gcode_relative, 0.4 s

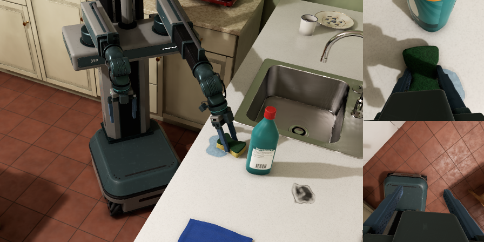R 472 -172 903, 0 0 -100, -1 -100 0, 79. L 785 150 930, 40 24 -89, 50 -87 0, 45. Camera 1739 -471 1971, -70 31 -64, 37 93 4

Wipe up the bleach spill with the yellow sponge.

T1 G91 G1 X0.0 Y0.1 Z0.0
T2 G91 G1 X7.7 Y-12.6 Z0.1 A0.0 B0.0 C0.0 S43.8
